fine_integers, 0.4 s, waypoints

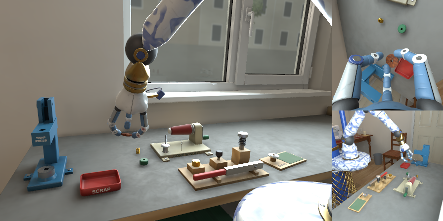R 607 83 128, 43 -5 -90, -78 48 -40, 31, tips 0 -20 145, 23 11 146, -22 11 146. Base. Camera 58 356 325, 78 -59 -22, -60 -80 3
60679,8290,12791,-13887,23852,-3798,3066,0,-1970,14468,2349,1116,14595,-2187,1055,14605,0,0,0

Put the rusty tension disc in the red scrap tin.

59295,17031,11373,-13689,24225,-1337,1591,0,-2010,14441,1682,979,14410,-1587,918,14345,-7,-20,0
